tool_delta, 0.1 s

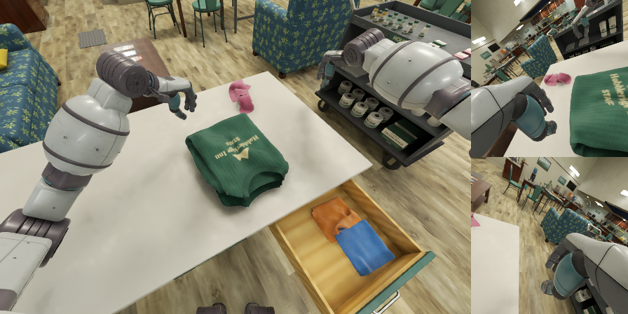R 391 490 766, 1 99 14, 6 -14 99, 31, tips 21 33 153, 30 83 155, 6 84 155. L -177 456 518, 5 100 8, -45 10 -89, 21, tips 22 -39 152, 30 -80 154, 6 -81 154. Base. Head 0 55. Camera 1426, 0 82 57, 100 0 0

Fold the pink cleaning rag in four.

R500500500500500500501t500500500i500500500m500500500 L502453507500499487506t500506501i500498501m500498501 B500500500 E500499
